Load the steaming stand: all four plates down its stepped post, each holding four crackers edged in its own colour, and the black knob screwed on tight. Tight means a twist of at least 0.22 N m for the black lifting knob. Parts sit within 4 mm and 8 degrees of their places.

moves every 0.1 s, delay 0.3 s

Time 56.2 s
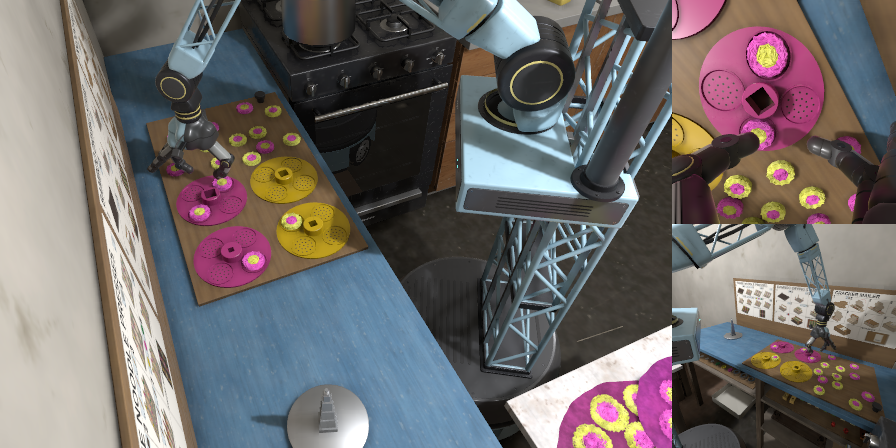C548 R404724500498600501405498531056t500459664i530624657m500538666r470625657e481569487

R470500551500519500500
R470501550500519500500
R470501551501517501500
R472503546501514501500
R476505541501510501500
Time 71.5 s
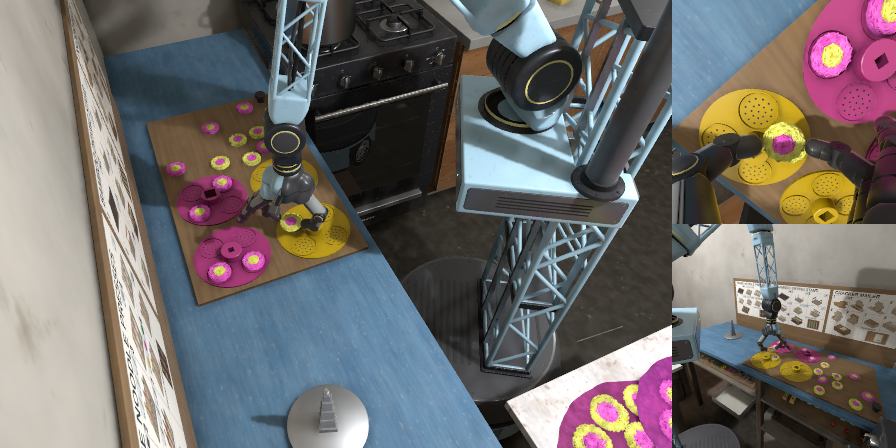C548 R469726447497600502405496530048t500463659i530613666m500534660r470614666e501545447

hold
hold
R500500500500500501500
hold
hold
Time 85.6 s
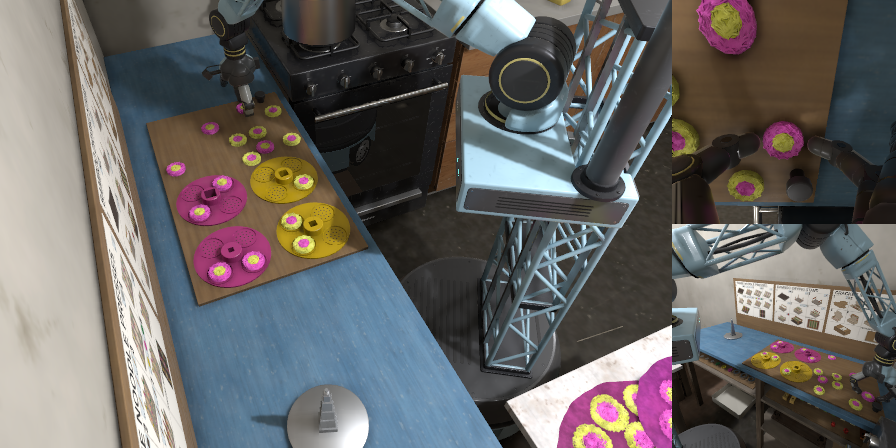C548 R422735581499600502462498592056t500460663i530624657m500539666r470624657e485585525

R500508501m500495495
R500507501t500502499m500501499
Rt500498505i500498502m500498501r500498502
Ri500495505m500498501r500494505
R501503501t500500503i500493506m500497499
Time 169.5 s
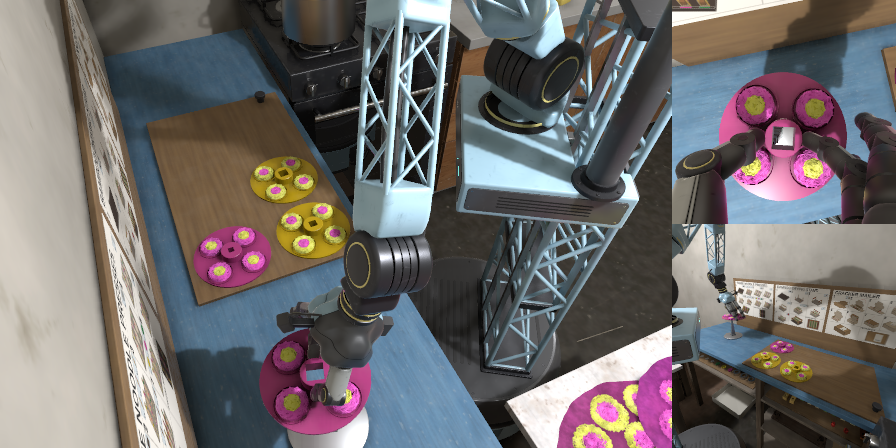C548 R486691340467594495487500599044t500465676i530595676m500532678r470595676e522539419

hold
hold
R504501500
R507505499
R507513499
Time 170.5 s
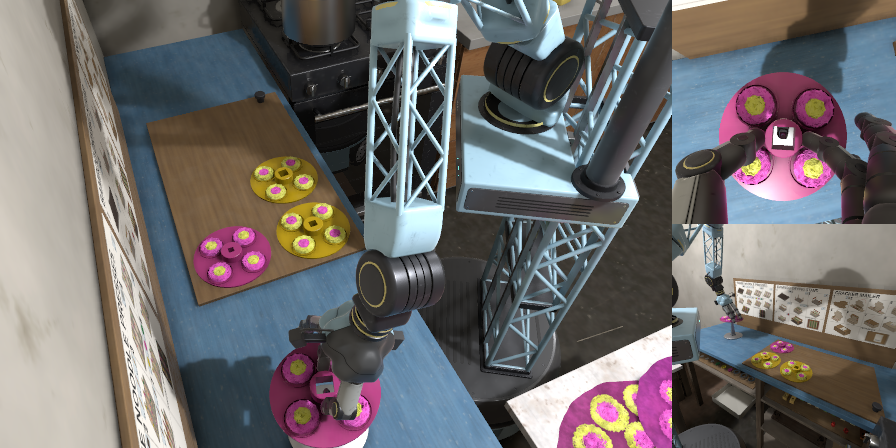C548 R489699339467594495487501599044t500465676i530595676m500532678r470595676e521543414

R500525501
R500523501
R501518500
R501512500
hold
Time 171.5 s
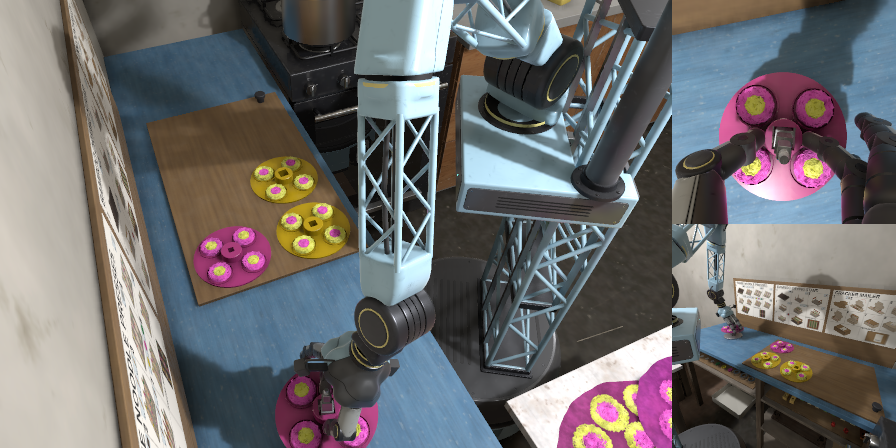C548 R489717339467594495487501599044t500465676i530595676m500532678r470595676e516553404

R500503500500506501500
R501505500500505500500
R500505500
R500505500
R501505500
R501505501e503503495
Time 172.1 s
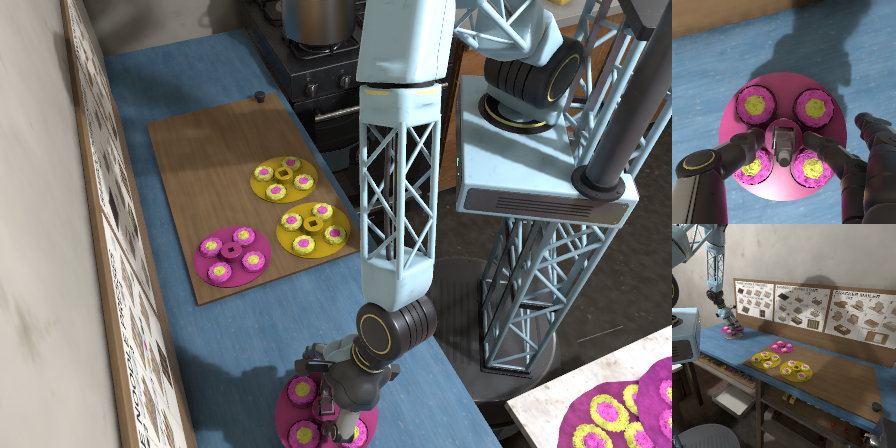C548 R489719339466594497492501600044t500465676i530595676m500532678r470595676e516555401

R500504501
R500504500
R500505500
R500505501
R500505501
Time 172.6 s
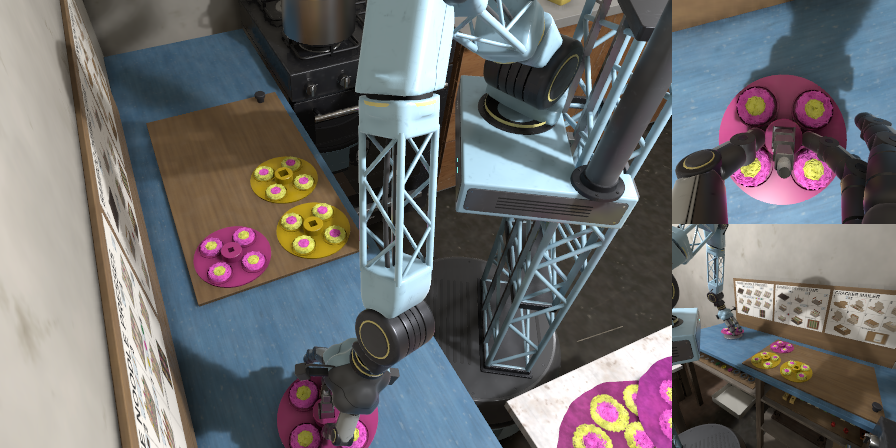C548 R489722339466594497492501600044t500465676i530595676m500532678r470595676e517557400

R500505500
R500505500
R500505500
R500505500
R499505500
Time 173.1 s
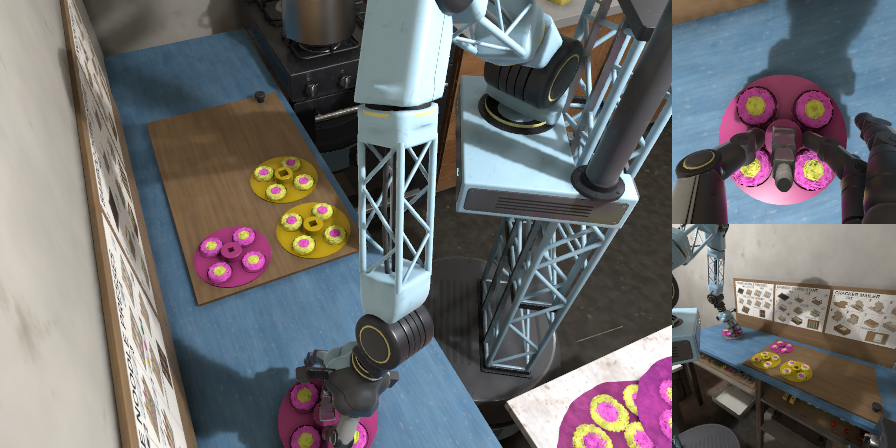C548 R489725339466594497492501600044t500465676i530595676m500532678r470595676e516559398

R500504500
R500503501
R500499501
hold
hold
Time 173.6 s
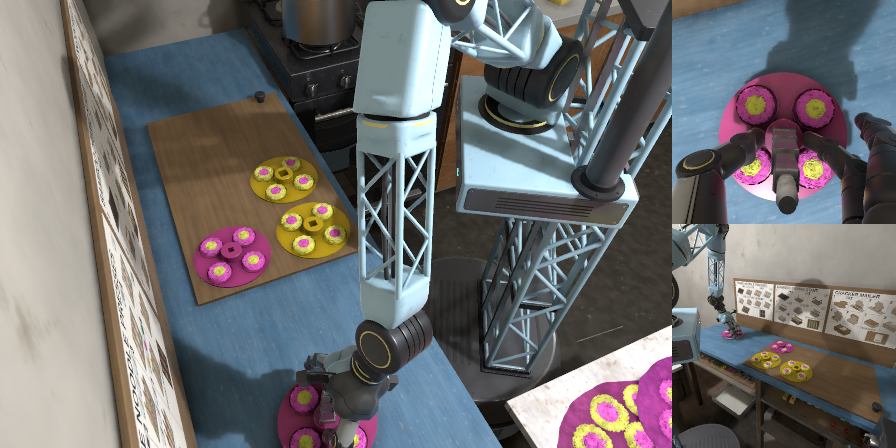C548 R489727339466594496492501600043t500465676i530595676m500532678r470595676e516561397

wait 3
R499500500t500503499m500496499
Rt500501500m500499500
Rt500499500m500501500
Rt500499500
Rt500499500m500501500
Rt500498500m500501500
Rt500494500i500502499m500505500r500502499
Rt500492500i500514492m500506500r500515492
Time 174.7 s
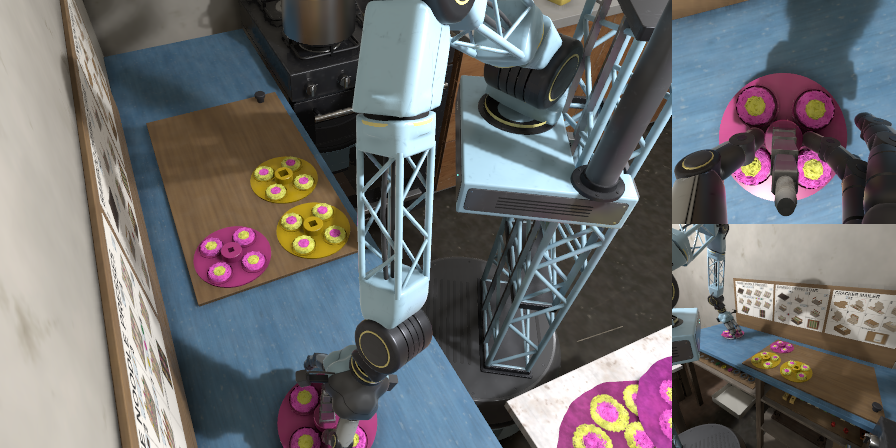C548 R488727339466594497492501600048t500463676i530595676m500534678r470595676e516561397

Rt500494500i500517491r500517491
Rt500498500i500516490m500503500r500516490
Ri500514491m500502500r500515489
Ri500512491r500512490
Ri500509493r500509493
Rr500505496
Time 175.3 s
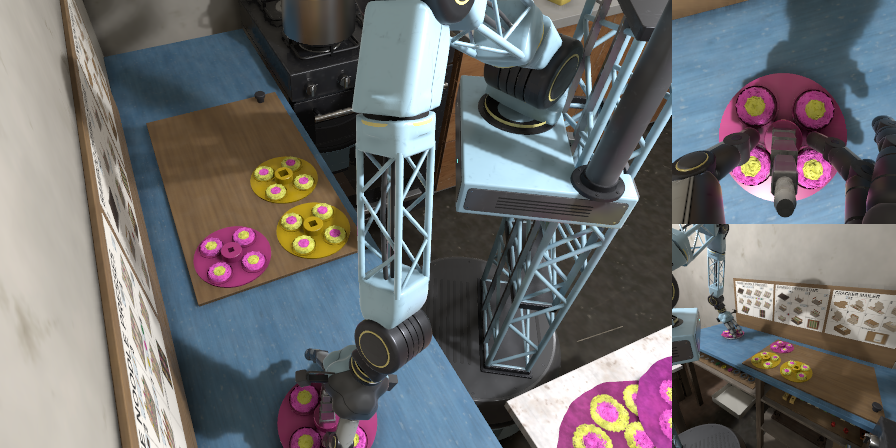C548 R488727339466594497492501600059t500457676i530618663m500540678r470618663e516561397

R500495501
R500487501i500501499
R500475500i500501499
R500463500
R500452501
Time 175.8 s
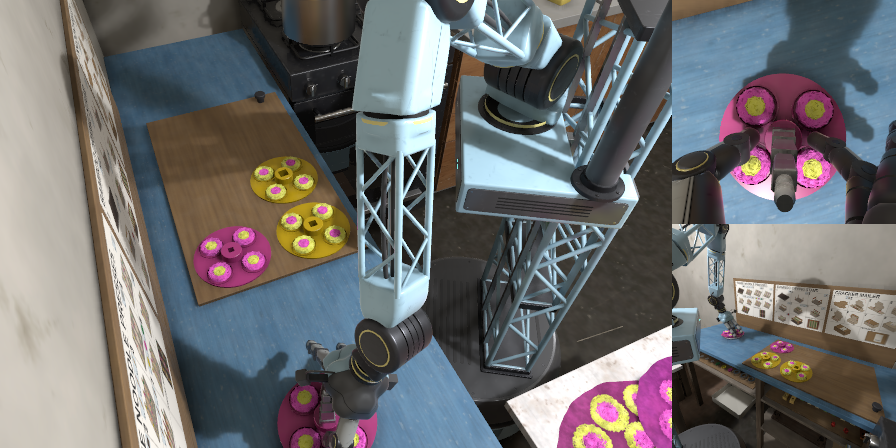C548 R488725339466594497492501600060t500457676i530624658m500540678r470624657e516559398

R500445501
R499446506
R497453518
R493468534
R490486548e510477531
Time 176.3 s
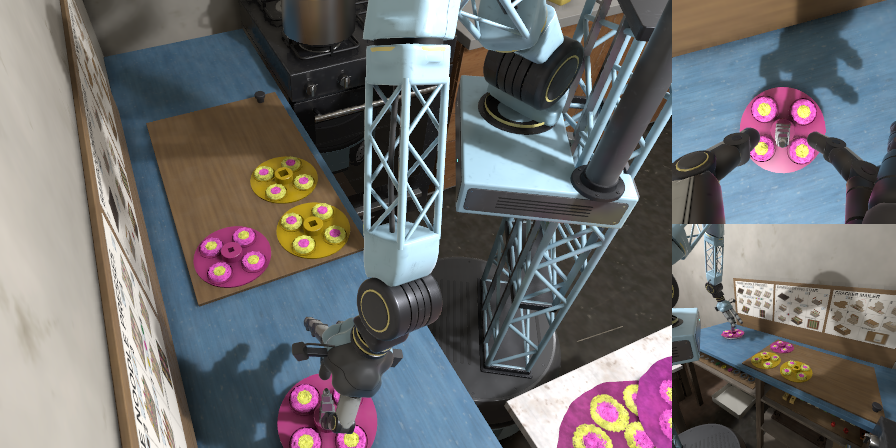C548 R488698341466594496492501600060t500457676i530625657m500540678r470624657e521544412

R490501556501499500500e508483526
R490508558501498500500e505487524
R490510558500497499500e503489523
R489510558500497499500
R489510558501496500500
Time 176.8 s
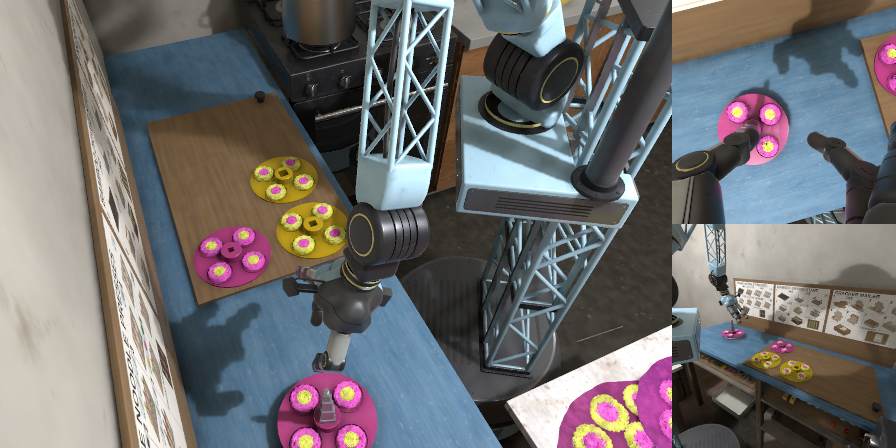C548 R483694366466594496490501599060t500457676i530625657m500540678r470624657e525533428

R490510558501495500500
R490510557500495500500
R490510556500495500500
R491510553501496500500
R492509549501496500500
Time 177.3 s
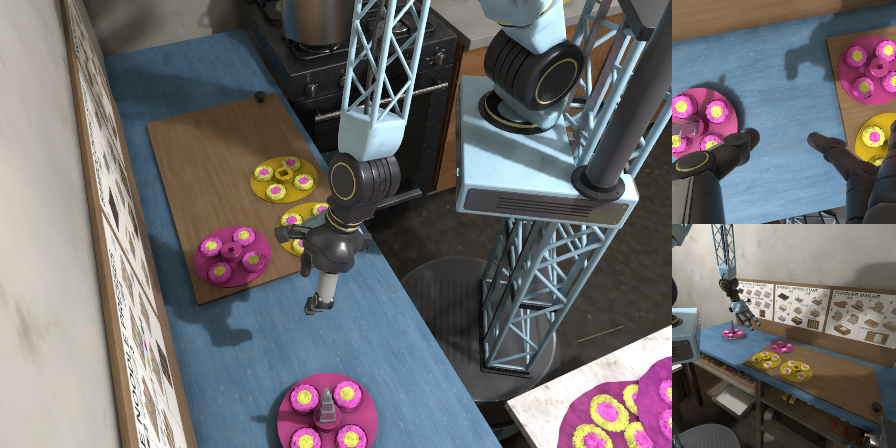C548 R478699393466594493482501598060t500457676i530625657m500540678r470624657e526529439

R492508546500496500500e488502529
R491508546500496500500e489502527
R492509548500496500500e489503528
R491509551500496500500e489504533
R490509553500496500500e489505536
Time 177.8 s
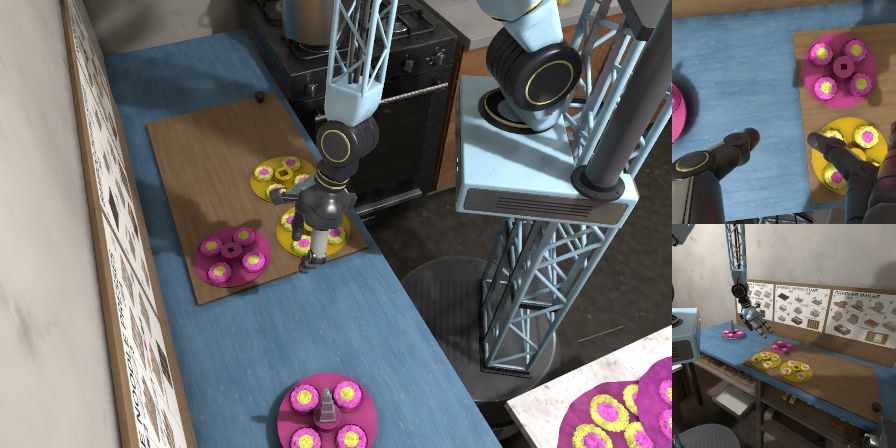C548 R473704421467594491474500596060t500457676i530625657m500540678r470624657e520529454

R490509555500496500500e489506539
R490510556500495500500e490507541
R490511557500495501500e491508542
R489510557500495501500e493509543
R489510557501495500500e495510545
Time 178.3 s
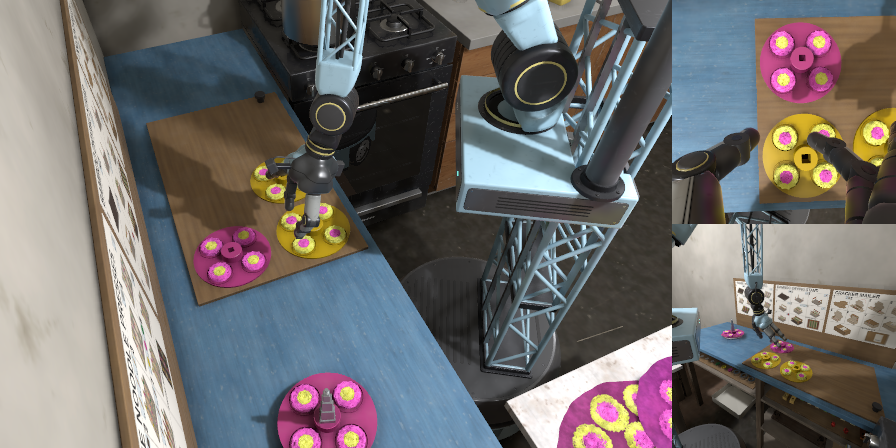C548 R468710450468594488466501594060t500457676i530625657m500540678r470624657e514532473

R489510557501495500500e498511546
R489511557500495500500e500512547
R490512557500495500500e501514548
R490513555500496500500e502516550
R491514550e504518549
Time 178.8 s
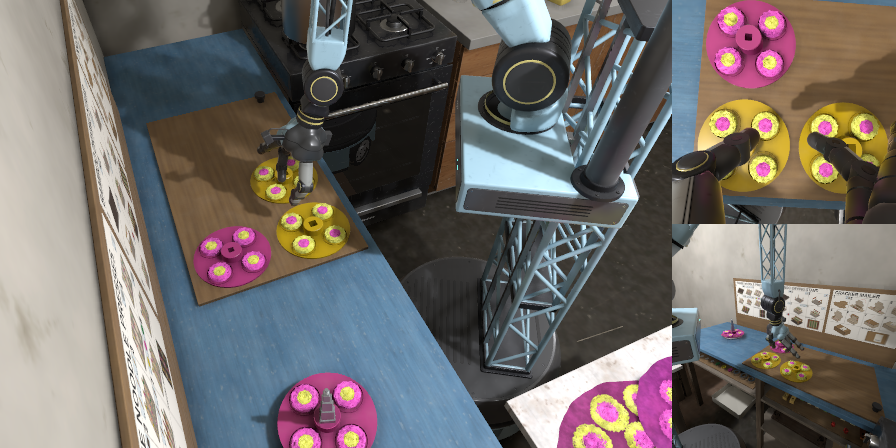C548 R462715480469594485457500590060t500457676i530625657m500540678r470624657e512538498

R493513540500499501500e504517542
R495511528500499501500
R497507516
R499503506
hold
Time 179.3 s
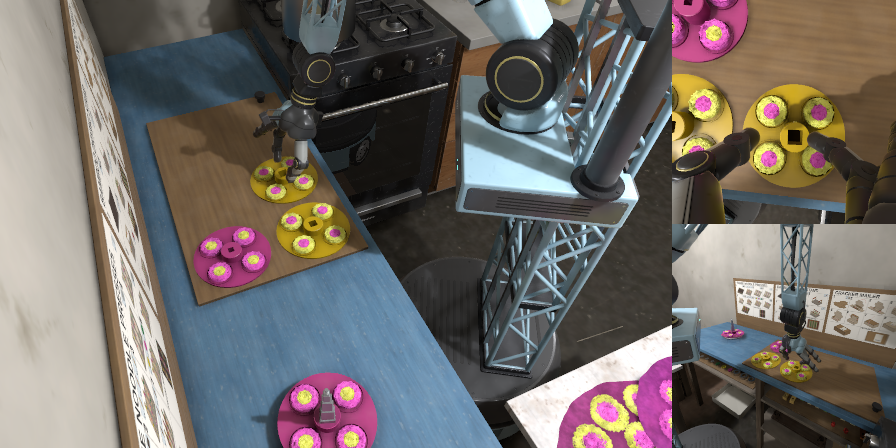C548 R459722501469594484454500589060t500457676i530625657m500540678r470624657e514546521

R500499500
hold
R500502501
R499506501
R499511501501500499500
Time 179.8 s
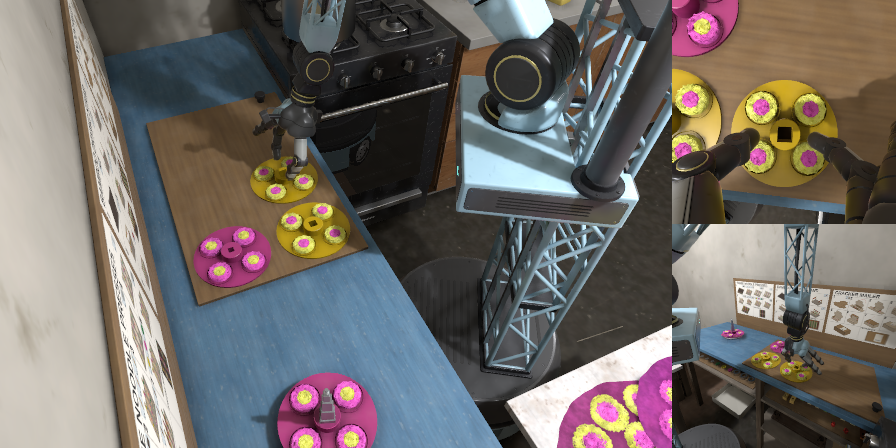C548 R459722502469594484454500589060t500457676i530625657m500540678r470624657e514547523

R499517501
R500518501
R500515501
R500509500
hold
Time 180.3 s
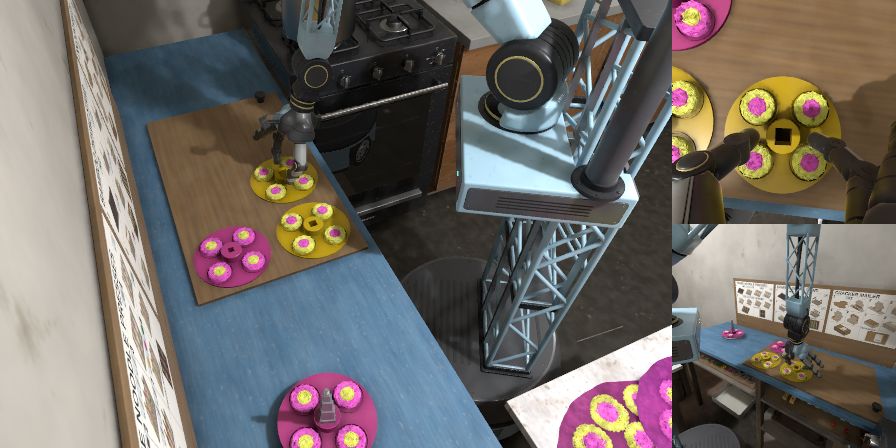C548 R458729502470594485454500589060t500457676i530625657m500540678r470624657e508552522

hold
hold
Rt500503500m500497500
Rt500506500m500494500
Rt500510500m500491500
Rt500508500m500494500
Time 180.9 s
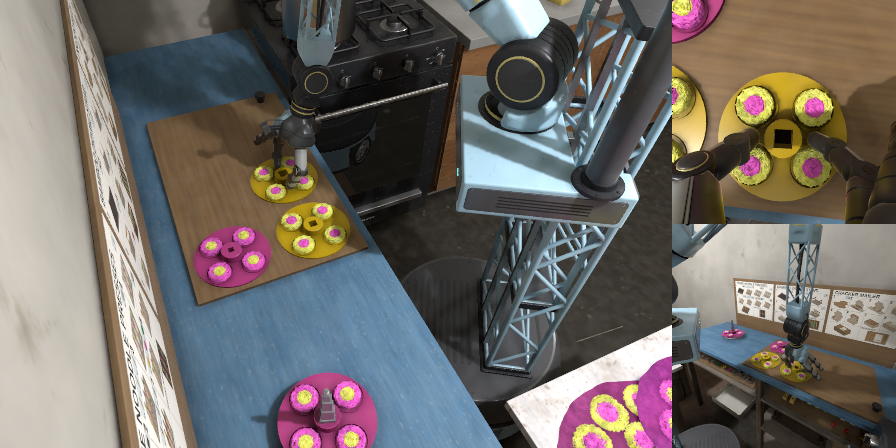C548 R458731502470594485454500589058t500458676i530625657m500539678r470624657e506553521

Rt500503499i500498502m500496499r500498501
Rt500505499i500493506m500492498r500493506
Rr500493506
Rt500506499i500492506m500492499r500492506
Ri500492506r500492506
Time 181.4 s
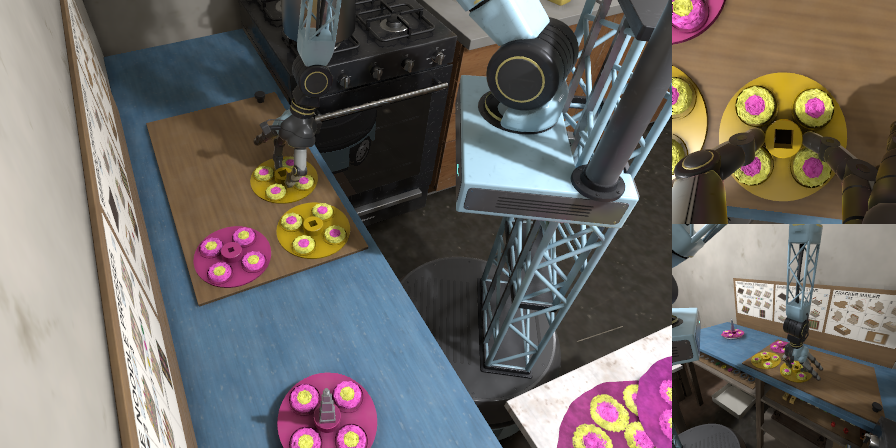C548 R458731502470594485454500589045t500464675i530621661m500532677r470620660e506553522

Ri500492506r500492506
Rt500506499i500492505r500492505
Ri500492505m500492498r500492505
R500498501i500492505r500492505
R500492501i500492505r500492505
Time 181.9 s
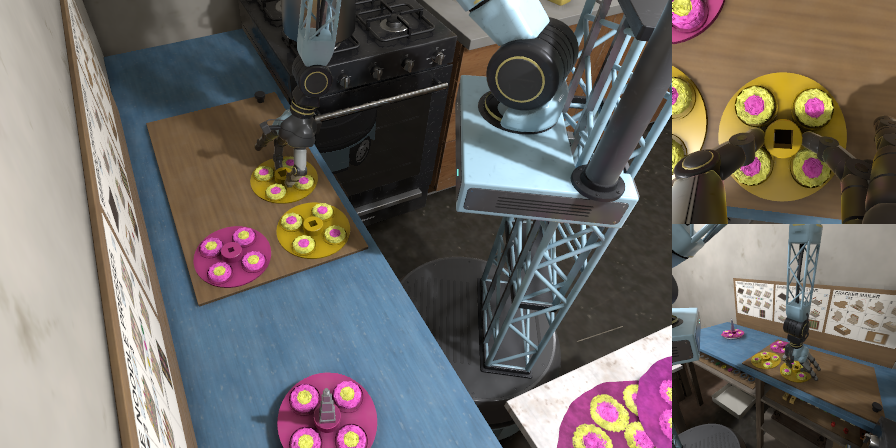C548 R458731502470594485454500589044t500464675i530608669m500531678r470608670e506553522

R501484497
R502476489
R504477477
R507485463500501500500e498484466
R509494453500502500500e489490458
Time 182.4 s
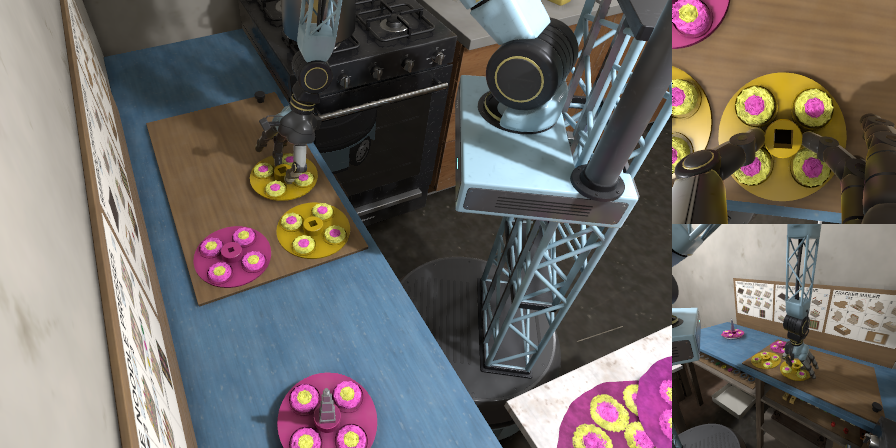C548 R459724499470594485454499589044t500465676i530600675m500531678r470599675e510549520

R510498447500504500500e486494454
R510499445500504500500e486496454
R511499444500504500500e487497455
R511499443500504500500e489499457
R511499443500505500500e492499460
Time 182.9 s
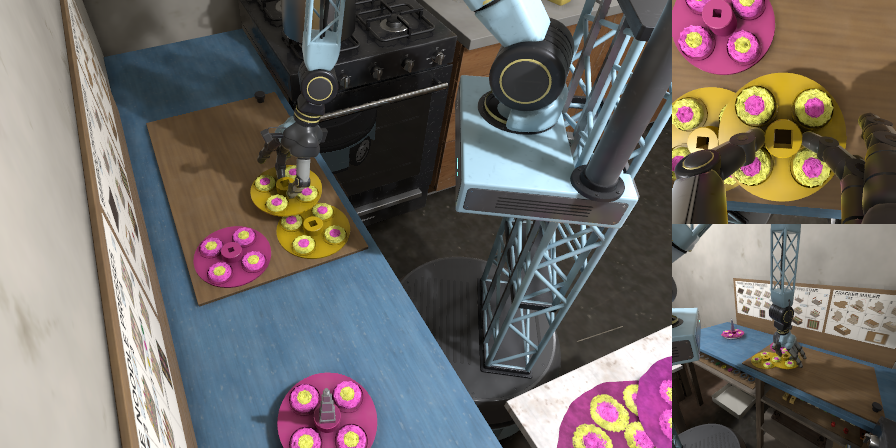C548 R463721474469594487459499591044t500465676i530600675m500531678r470599675e506543499

R511497443500505500500e494500463
R511495442500504500500e497499465
R511492443500504500500e499497467
R511489444499505500500e503496469
R510485444499505500500e506494472
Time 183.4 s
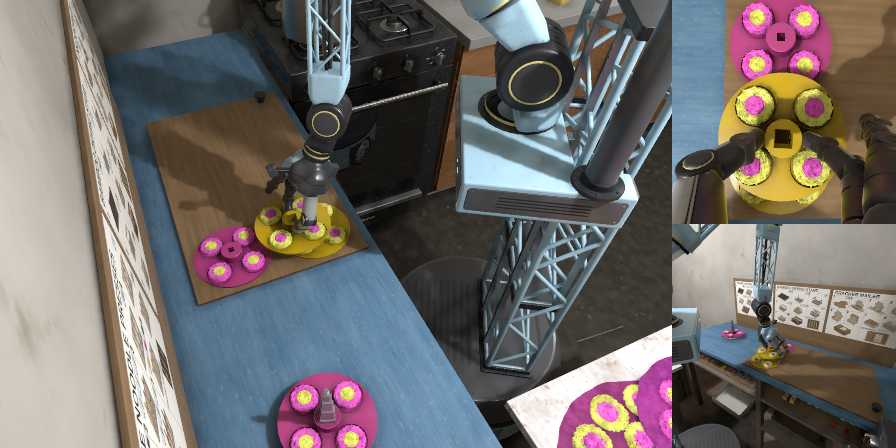C548 R469720444468594489467499594044t500465676i530599675m500531678r470599675e501542478

R510481445500505500500e509493476
R510478446500505499500e513491477
R510475449499504499500e522486471
R510473450499504500500e529482463
R509470450500505500500e532481463
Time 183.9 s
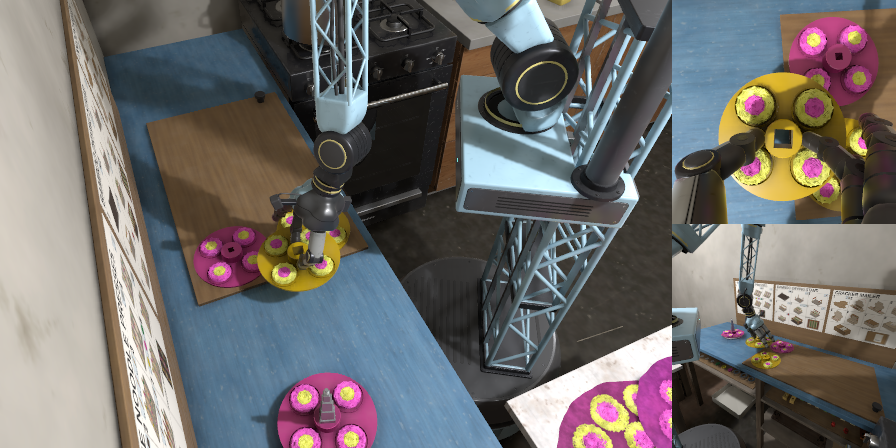C548 R474712418467594492475499597044t500465676i530599675m500531678r470599675e505539463

R509470450500505500500e529485470
R509470450500505500500e523489479
R510472450500505500500e515494484
R509476447500504500500e507500484
R509483446500504500500e500506480
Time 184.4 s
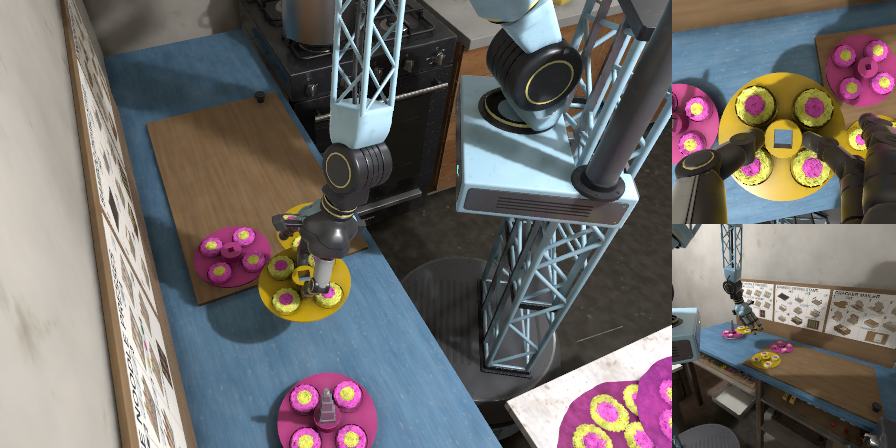C548 R479698391467594495484500599044t500465676i530599675m500531678r470599675e519531447

R510491444499504500500e494512474
R511497443499504500500e491516469
R510502444500503500500e489520466
R509503447500502500500
R508503455
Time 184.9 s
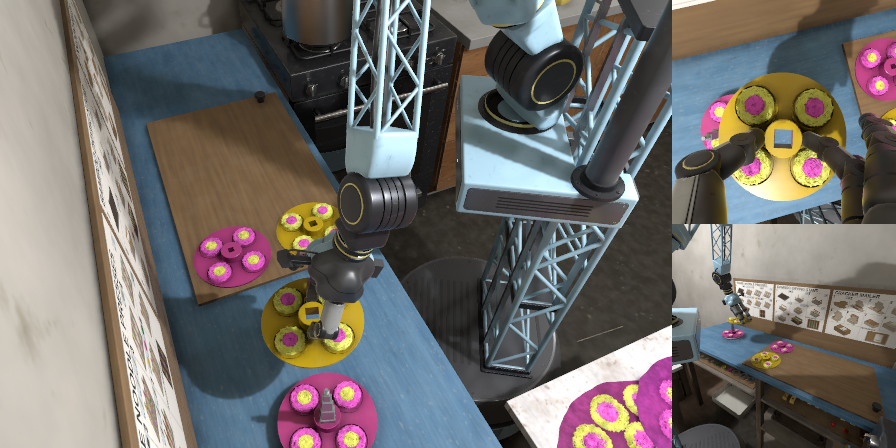C548 R484690363466594497492500600044t500465676i530599675m500531678r470599675e519534435

R507501464
R506501475
R504500483
hold
R500499498
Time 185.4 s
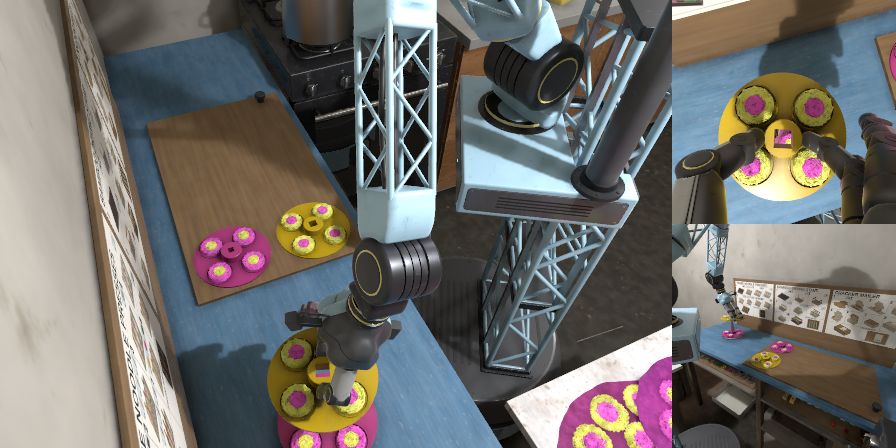C548 R488692340467594499494499600044t500465676i530599675m500531678r470599675e515543422

hold
R500499500499501500500
hold
R500499501500500500500
hold
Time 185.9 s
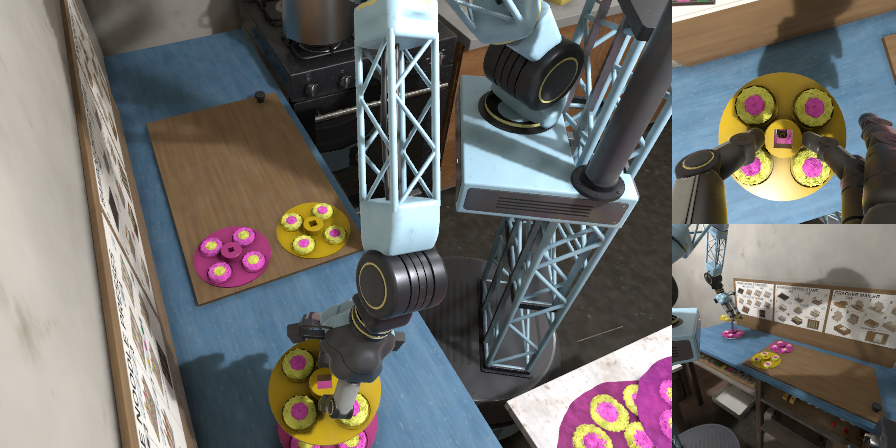C548 R488692339466594498494500600044t500465676i530599675m500531678r470599675e515544420

hold
R501502500
R502507500
R502513500
R501517500
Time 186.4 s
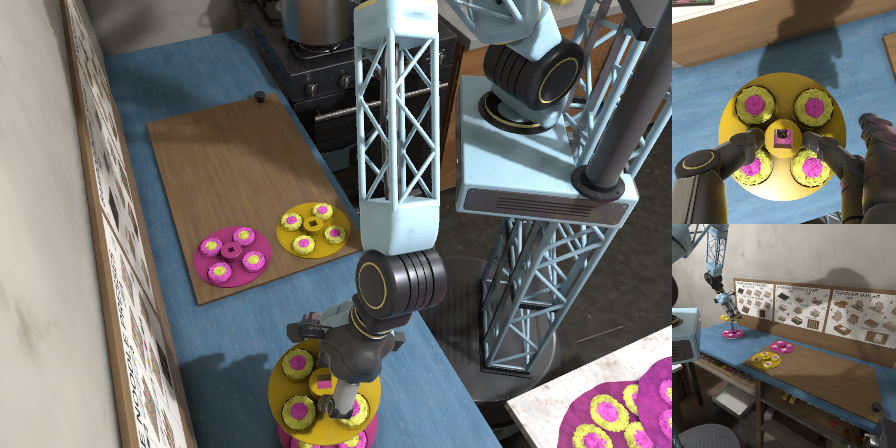C548 R488693339466594498494500600044t500465676i530599675m500531678r470599675e515544420

R500521500
R500522501
R501521501
R501518501
R501514500
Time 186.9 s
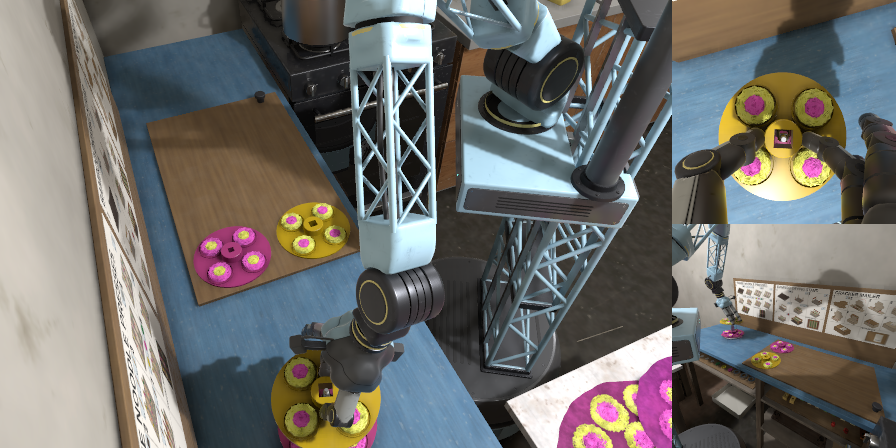C548 R488703339467594498494500600044t500465676i530599675m500531678r470599675e512549415

R500509500
hold
R500500501
hold
hold
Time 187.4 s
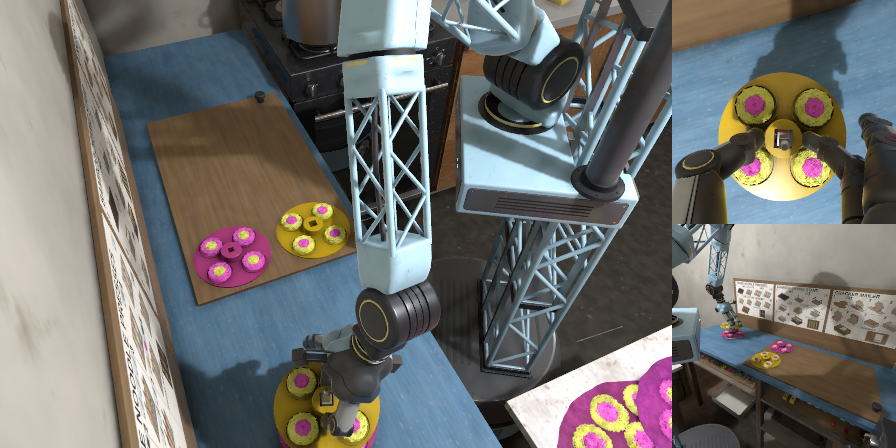C548 R489709339467594498494500600044t500465676i530599675m500531678r470599675e510553412

R500500501
R500503501
R500505501
R500505500
R501504500
R501504500
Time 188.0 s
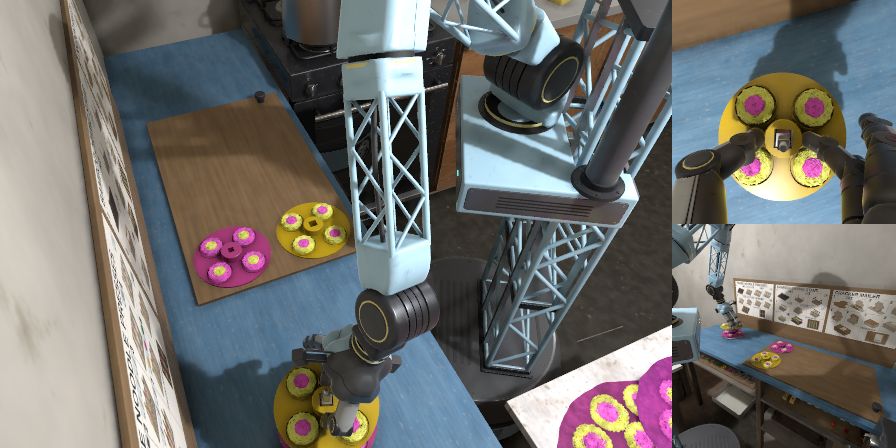C548 R488711339467594498494500600044t500465676i530599675m500531678r470599675e510554411

R501505500
R500505500
R500505500
R500504500
R500505500
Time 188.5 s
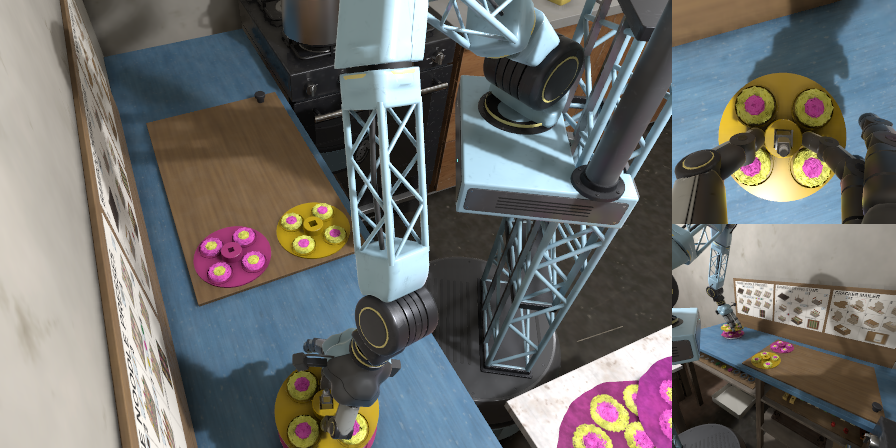C548 R488714339467594498494500600044t500465676i530599675m500531678r470599675e509556410

R500505501
R500505501
R500504501
R500505500
R500505500
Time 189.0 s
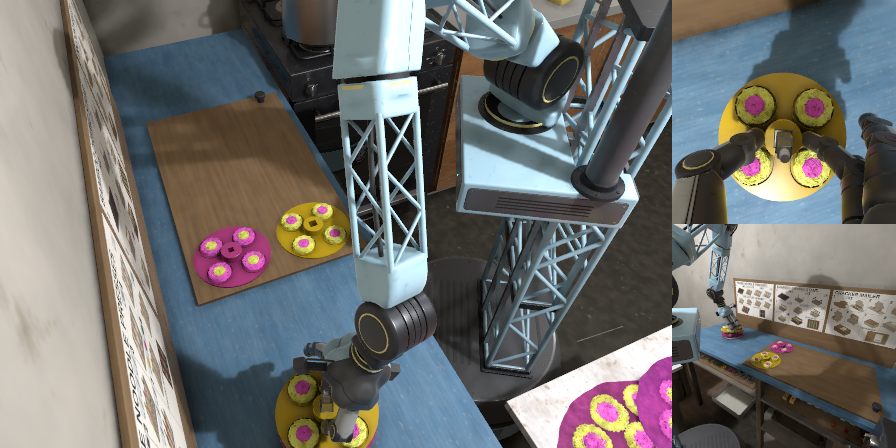C548 R489717339467594498494500600044t500465676i530599675m500531678r470599675e508558408

R500505500
R500504501
R500499500
hold
hold
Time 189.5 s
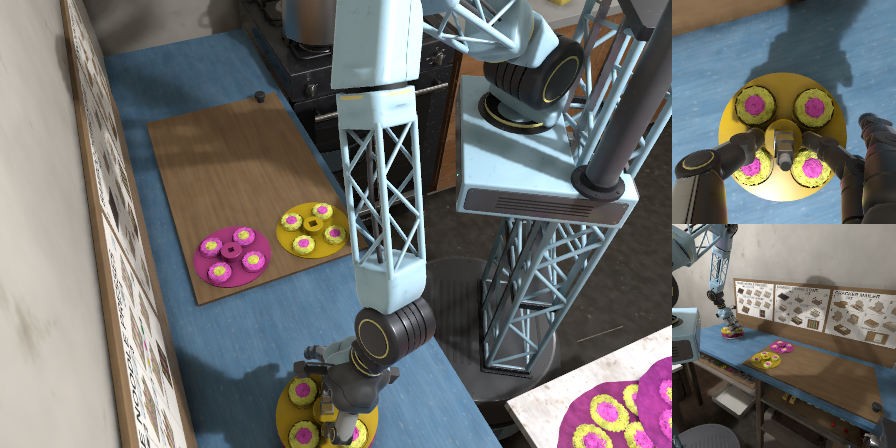C548 R489719339466594498494500600044t500465676i530599675m500531678r470599675e507559407

R500499501
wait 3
R500500501t500503499m500496499
Rt500499500m500501500
hold
Rt500499500m500501500
Rt500499500m500501500
Rt500498500m500502500
Rt500494500i500503498m500506500r500503498
Rt500493500i500514491m500507500r500514491
Rt500493500i500515490r500516490
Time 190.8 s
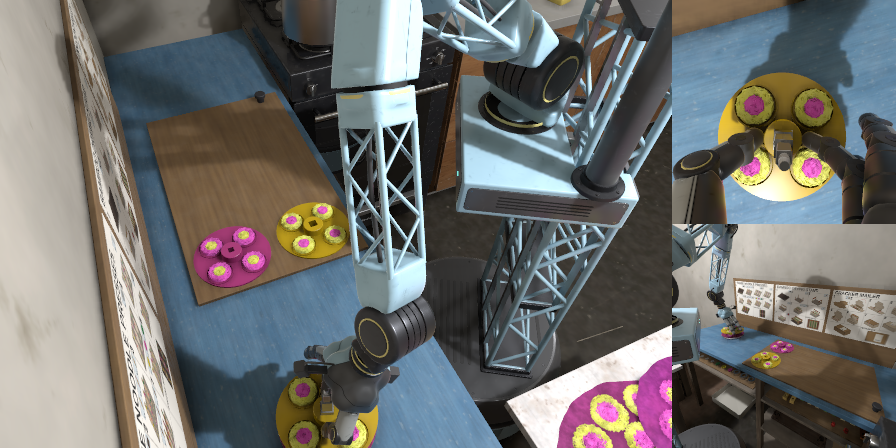C548 R488719339466594498494500600049t500462676i530600675m500534678r470599675e507559407

Rt500497500i500516489r500516489
Ri500513490r500513490
R500499500t500501500i500509492r500509492
R500494500i500506495r500506495
R500487500
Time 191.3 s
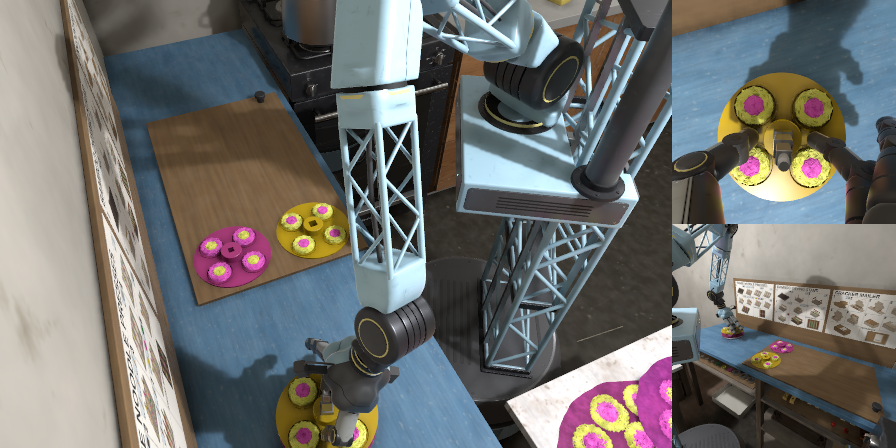C548 R488719339467594498494500600061t500456676i530620661m500540678r470620661e507559407

R500475500
R500463500
R500453502
R500448506
R498458521
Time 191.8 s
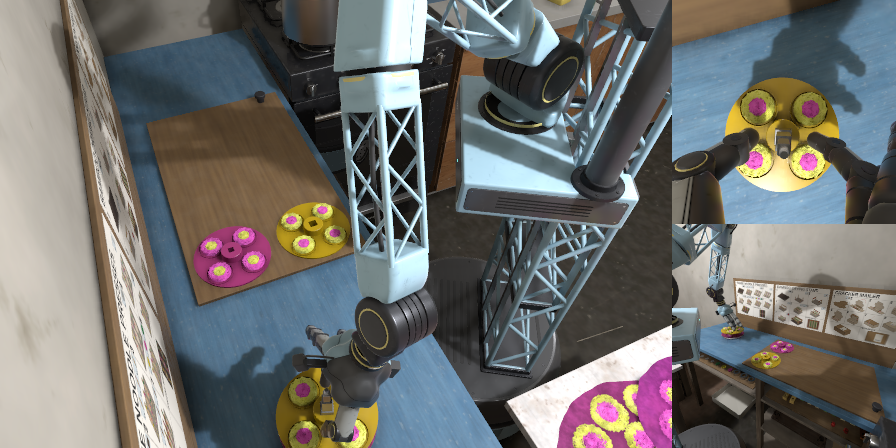C548 R488709339466594498494500600060t500457676i530625657m500540678r470624657e510553412

R496477540
R495496553501497500500
R495506556500491500500
R496510551500486500500
R496510544500483499500
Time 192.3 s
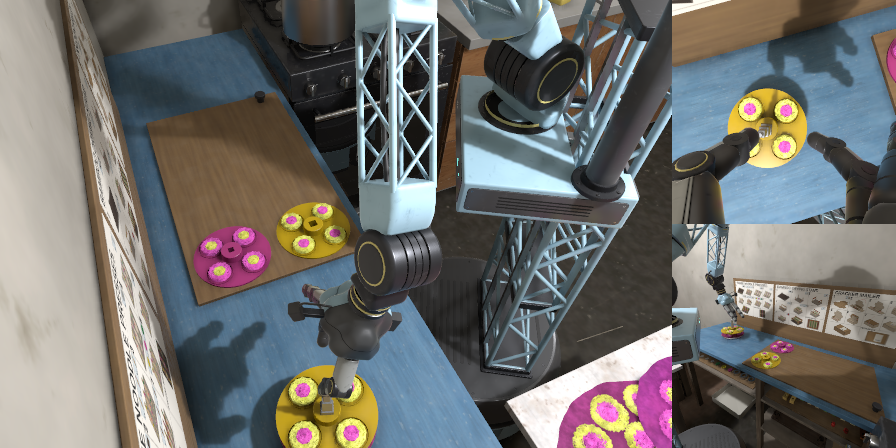C548 R487693353466594497492500600060t500457676i530625657m500540678r470624657e516539428

R497509537501482499500
R497509534501481500500
R497509534500481500500
R497508534500481500500
R497508534500481500500
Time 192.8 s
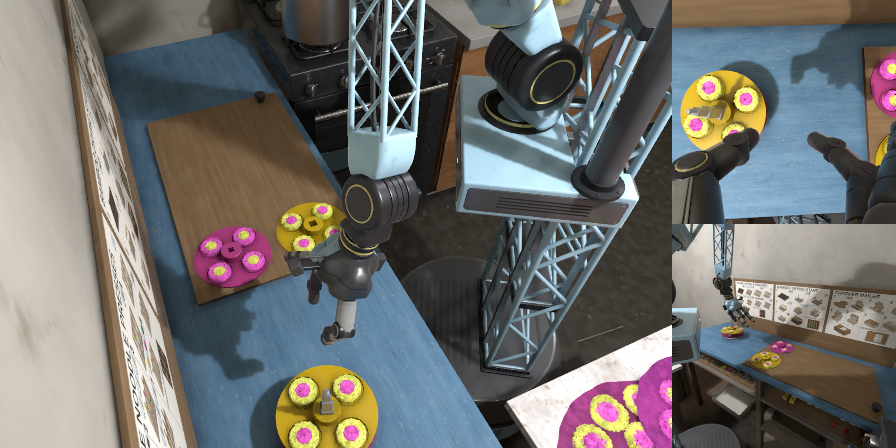C548 R485698375468594488463499593060t500457676i530625657m500540678r470624657e517533442

R498509533500481500500
R497509533500481499500
R497509534500481499500
R497509534500481500500
R497508533499481500500
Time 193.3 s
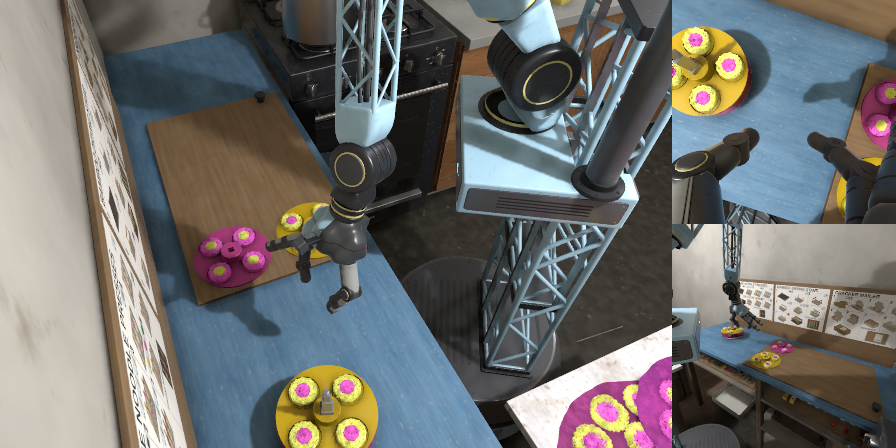C548 R484702392474594478433499574060t500457676i530625657m500540678r470624657e514533455

R496508533499481500500
R496509533500481499500
R496509533500481499500
R496508532500481500500
R497509533500481500500
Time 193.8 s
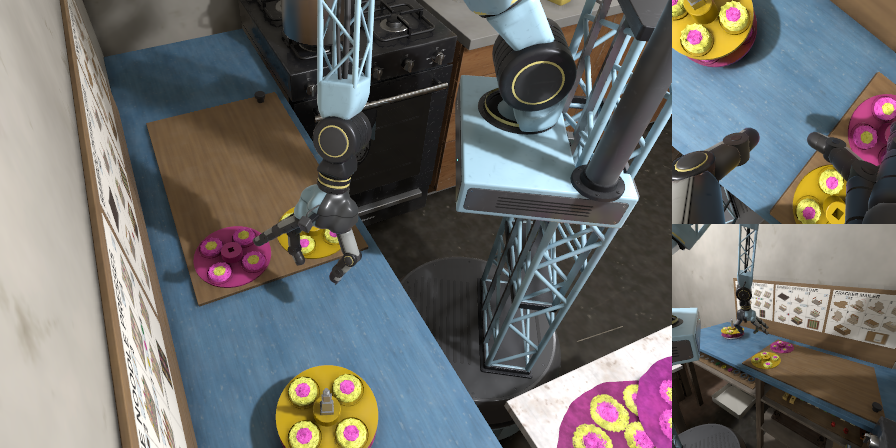C548 R482707411485594469410500543060t500457676i530625657m500540678r470624657e509536474

R497509533500481500500
R496509533500481500500
R496508533500481500500
R496509532500481499500
R496510532500481499500
